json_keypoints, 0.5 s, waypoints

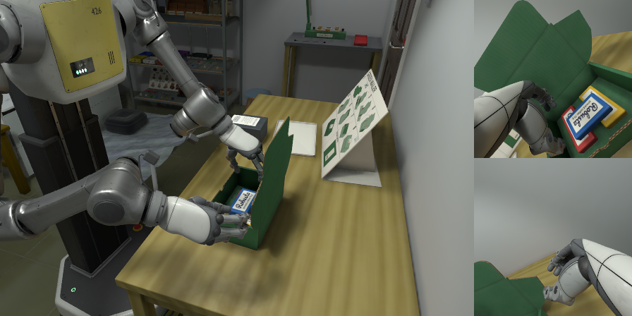R 654 -196 956, 29 82 -50, 94 -33 0, 30, tips 15 27 134, 25 74 136, 7 73 135, -11 44 71. L 576 58 875, 8 22 -97, -100 3 -7, 65, tips 12 -11 134, 26 -91 136, 7 -91 135, -11 -44 71. Base. Camera 875 -633 1403, -37 76 -54, 90 44 0
{"right": {"points": [619.2, -294.3, 1016.0, 629.9, -188.0, 955.9, 677.1, -204.5, 956.0], "thumb": [14.7, 27.4, 134.4], "index": [25.2, 74.0, 135.9], "middle": [6.7, 73.2, 134.8], "ring": [-11.2, 43.6, 71.0]}, "left": {"points": [567.0, 31.1, 992.0, 534.0, 59.4, 872.4, 618.2, 56.6, 878.3], "thumb": [12.0, -10.6, 133.8], "index": [25.9, -91.2, 135.6], "middle": [7.0, -91.4, 134.8], "ring": [-10.8, -43.5, 71.0]}, "base": [0.0, 0.0, 0.000]}

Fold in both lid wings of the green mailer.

{"right": {"points": [618.8, -292.0, 1017.0, 629.5, -185.9, 956.5, 676.9, -202.5, 956.6], "thumb": [15.2, 27.5, 134.5], "index": [25.2, 74.2, 135.9], "middle": [6.7, 73.3, 134.9], "ring": [-11.2, 43.6, 71.1]}, "left": {"points": [533.8, 236.4, 1031.6, 527.3, 208.7, 907.5, 607.5, 201.6, 933.8], "thumb": [12.4, -10.9, 133.8], "index": [25.9, -91.3, 135.6], "middle": [6.9, -91.5, 134.8], "ring": [-10.8, -43.5, 71.2]}, "base": [0.0, 0.1, 0.000]}
